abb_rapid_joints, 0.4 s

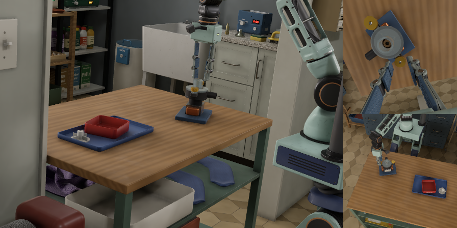R joints -24 31 -40 86 20 71 62, 557 -29 1031, 1 0 -100, 99 17 1, 36. Torso joints 324. Base. Camera -704 1561 1469, 63 -72 -28, -73 -67 10
MoveAbsJ [-24.3,30.8,-39.7,85.6,20.3,70.6,62.2], vmax, fine, tool0;
g_MoveTo 35.6;
Set_torso [324.4];
Set_base [0.0,0.0,0.0];

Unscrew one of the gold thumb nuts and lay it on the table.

MoveAbsJ [-23.9,31.6,-39.0,87.2,20.9,68.1,61.4], vmax, fine, tool0;
Set_base [-0.1,-0.2,0.0];
